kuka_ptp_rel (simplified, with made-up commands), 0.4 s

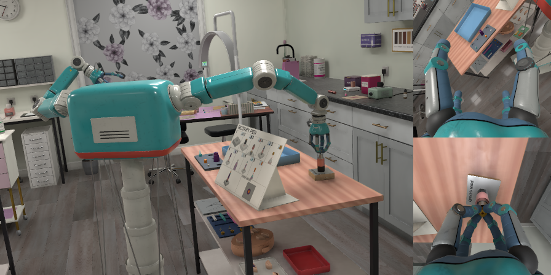R joints 45 105 -99 61 -41 55 -124, 202 -796 121, 1 -1 -100, -29 -96 1, 8, tips 0 -10 121, 11 0 121, 0 11 122, -10 0 121. L joints 50 63 -5 113 -62 89 -101, 389 223 433, 9 -76 -64, -96 -23 14, 126, tips 0 73 123, 73 0 123, 0 -73 123, -73 0 123. Torso joints 532. Base. Camera -1762 -783 658, 95 24 -22, 22 -97 -9

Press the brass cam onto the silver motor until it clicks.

R: PTP_REL {A1 0.27, A2 0.41, A3 0.25, A4 0.04, A5 -0.36, A6 0.54, A7 0.09}
R: GRIP(0.0)
L: PTP_REL {A1 -0.09, A2 0.04, A3 0.09, A4 -0.01, A5 0.05, A6 0.02, A7 -0.06}
